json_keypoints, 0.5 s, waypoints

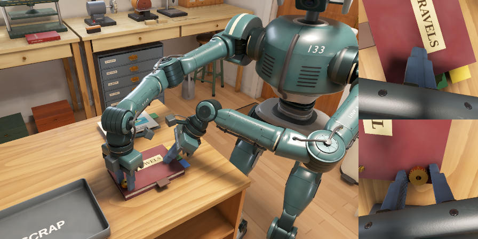R 630 -205 40, 0 0 -100, -4 100 0, 33. L 482 -183 41, 41 -39 -82, -69 -72 0, 0. Base. Camera 956 269 617, -63 -54 -55, -66 75 1
{"right": {"points": [630.8, -204.6, 159.6, 631.3, -231.9, 39.8, 629.1, -178.5, 39.5]}, "left": {"points": [431.8, -135.5, 139.6, 474.6, -190.0, 41.1, 488.5, -175.6, 41.2]}, "base": [0.0, 0.0, 0.000]}

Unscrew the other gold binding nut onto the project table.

{"right": {"points": [630.4, -204.4, 158.0, 606.2, -215.7, 38.0, 655.0, -194.0, 38.0]}, "left": {"points": [433.0, -135.3, 136.6, 475.1, -189.9, 37.9, 489.0, -175.6, 38.0]}, "base": [0.2, 0.0, 0.001]}
